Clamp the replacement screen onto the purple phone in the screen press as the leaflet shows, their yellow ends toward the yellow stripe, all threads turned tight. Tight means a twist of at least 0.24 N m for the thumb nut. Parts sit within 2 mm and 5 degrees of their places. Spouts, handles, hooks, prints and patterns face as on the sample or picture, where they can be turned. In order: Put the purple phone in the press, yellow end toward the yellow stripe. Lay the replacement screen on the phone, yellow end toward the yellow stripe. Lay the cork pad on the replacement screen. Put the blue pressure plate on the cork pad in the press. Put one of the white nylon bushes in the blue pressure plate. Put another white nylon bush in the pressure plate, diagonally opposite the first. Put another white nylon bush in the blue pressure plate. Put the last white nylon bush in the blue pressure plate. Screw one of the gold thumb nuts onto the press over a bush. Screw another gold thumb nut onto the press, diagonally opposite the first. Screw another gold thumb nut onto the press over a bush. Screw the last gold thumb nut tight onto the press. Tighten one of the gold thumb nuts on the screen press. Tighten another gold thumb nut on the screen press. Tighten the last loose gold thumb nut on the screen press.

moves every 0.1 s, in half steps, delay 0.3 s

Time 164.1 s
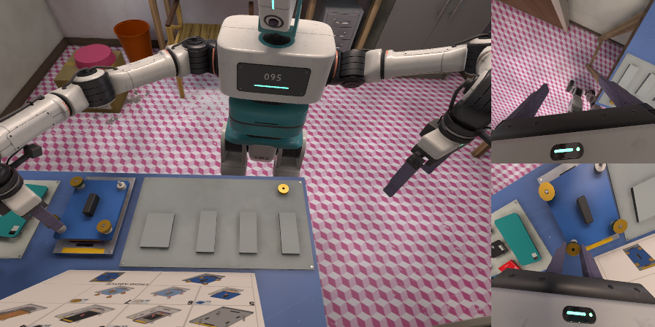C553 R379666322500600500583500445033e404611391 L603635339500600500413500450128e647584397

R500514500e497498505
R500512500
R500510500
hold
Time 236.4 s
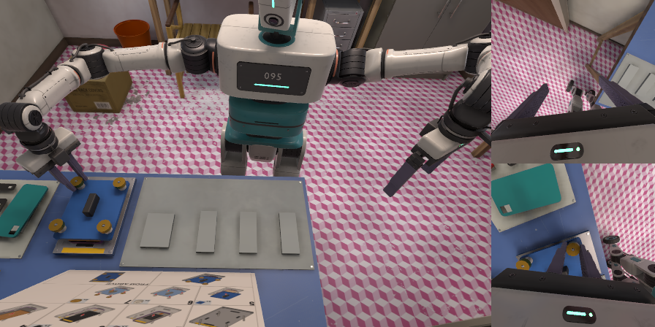C553 R379672356500600500548500588042e387617430 L603635339500600500413500450128e648584397

hold
R499486502
R501472498500496500500
R510466487500478500500
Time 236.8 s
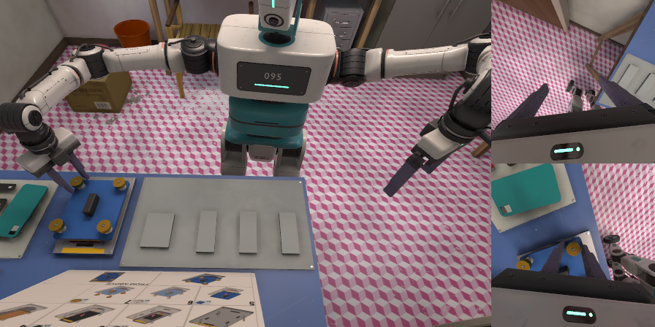C553 R379671356500600500548500588044e387617429 L603635339500600500413500450128e648584397

R522468478501456498500e505490471 Le498500499
R530476467500430500500
R536486461500412500500
R537496459500406500500
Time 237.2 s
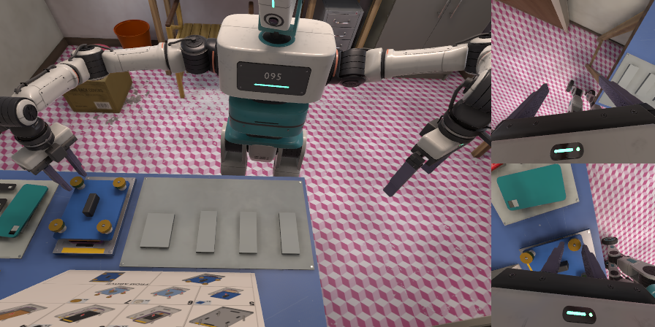C553 R381666354500600500538500593044e387617428 L603635339500600500413500450128e648584397

R537500459500404500500
R537500459500404500500
R537500459500404500500
R537502459500404500500e515494460
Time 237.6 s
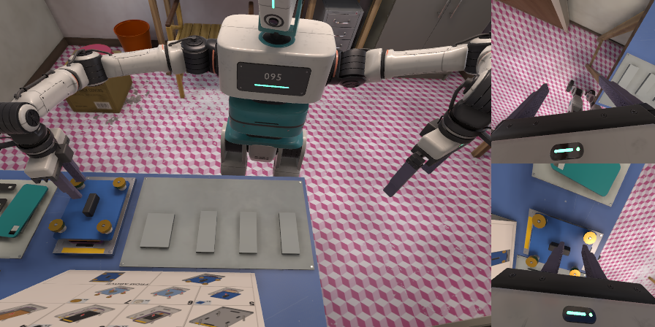C553 R388663346500600500474500597044e389616419 L603635339500600500413500450128e647584397

R538502457500404500500e516492459
R540502458500404500500e518496460
R539504460500404500500e520502461
R537506459498404499500e522498462 Le499500502
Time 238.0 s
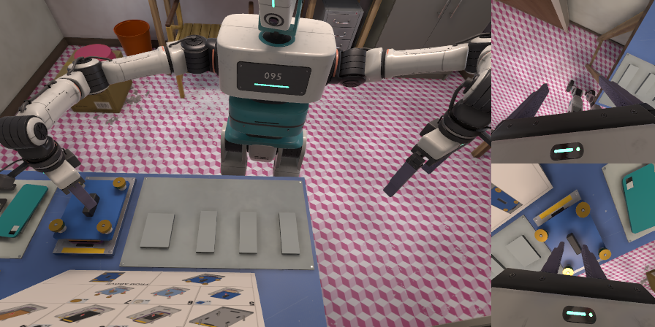C553 R396663337500600500417500555044e393616410 L603634339500600500413500451128e648583397

R537510459498404499500
R533518461499408502500
R530526467499418502500
R521530479500446500500
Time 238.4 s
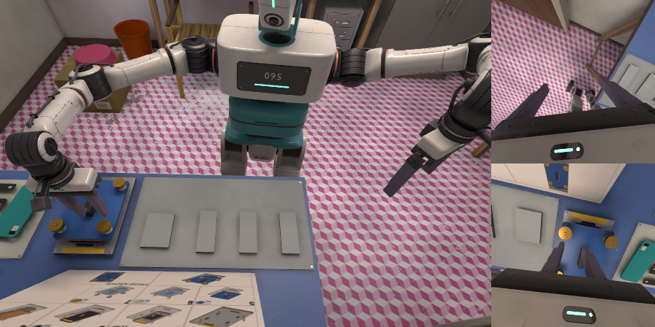C553 R405665327501600500401501486044e397615401 L603635339500600500413500450128e647583397

R509528489500474500481
R502516497
hold
R500500500
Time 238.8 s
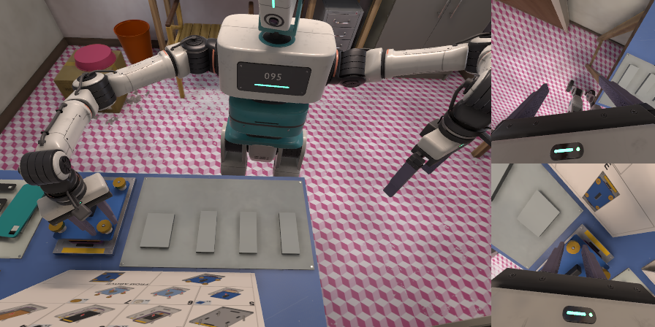C553 R410670321500600501420500440044e402617395 L603635339500600500413500450128e647583397

hold
hold
R498500499498540499500
R498500499498580499490
R500500500497594501500e496498503
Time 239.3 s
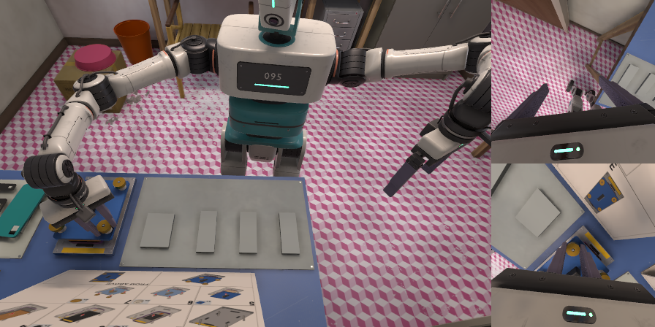C553 R410671321500600501421500439031e402617394 L603635339500600500413500450128e647583397

R500500500497594501500
R500500500499594502500
R500500500499596502500
R500500500499596502500e498500503
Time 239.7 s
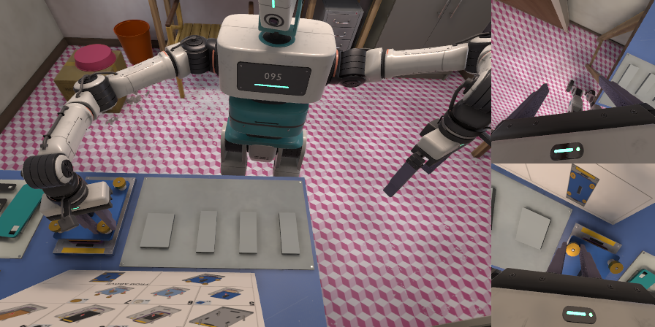C553 R410671321500600501402500481031e402618394 L603635339500600500413500450128e647584397

R500500500499594502500
R500500500499594502500
R500500500499596502500
R501500498499596502500e499500502
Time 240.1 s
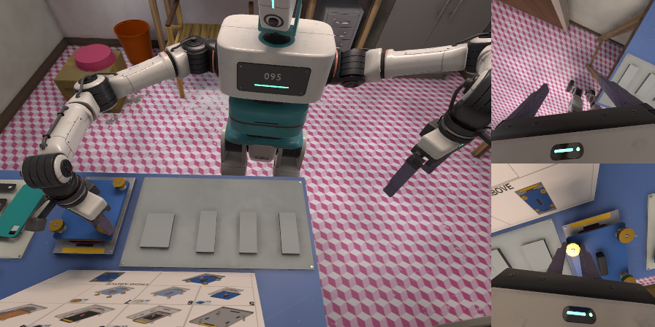C553 R410671321501600500413500550031e402618394 L603635339500600500413500450128e647584397

R501500498501590503500
R501500498501564503500
R501500498502538501500
R501500498500520500500
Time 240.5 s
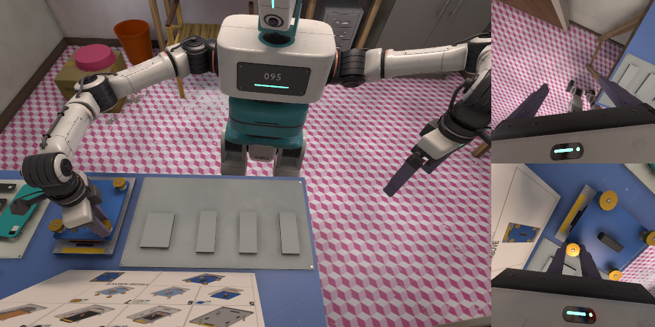C553 R410671321501600500466500594031e402619395 L603634339500600500413500451128e647584397

hold
hold
R501500498500536500500
R501500498500562500500
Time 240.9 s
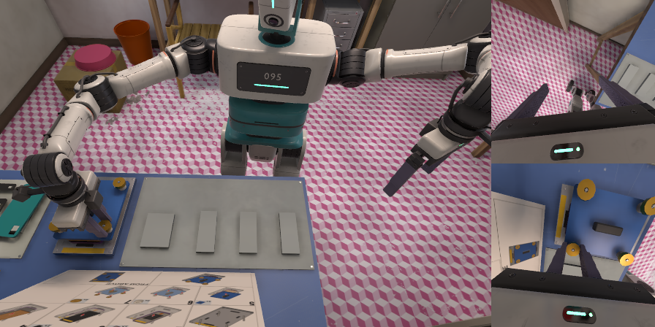C553 R410671321500600500496500600031e402619395 L603635339500600500413500451128e647584397

R501500498500556500500
R502500497500536500500
R502500497500522500500
hold
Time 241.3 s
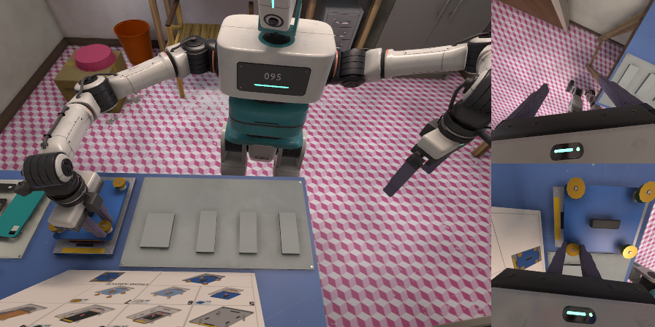C553 R410671321500600500516500599031e402619395 L603635339500600500413500450128e647584397

hold
R502500497500508500513
hold
hold
